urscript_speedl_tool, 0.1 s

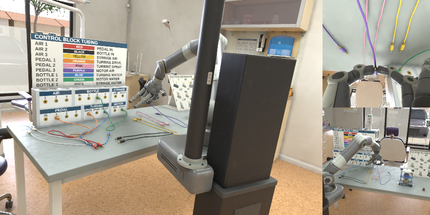R -62 339 1472, -31 91 29, -69 0 -73, 5, tips 0 -16 158, 30 125 156, 0 12 161, -30 119 162. Base. Camera 1283, 2 24 97, 100 -10 0

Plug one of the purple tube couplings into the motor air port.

speedl(in_tool([-0.011, 0.266, 0.004, 0.07, 0.06, 0.00]), a=5)
rq_move(255)
set_thumb([0.000, 0.000, 0.000])
set_index([0.000, 0.000, 0.000])
set_middle([0.000, 0.000, 0.000])
set_ring([0.000, 0.000, 0.000])
set_base([0.000, 0.000, 0.00])
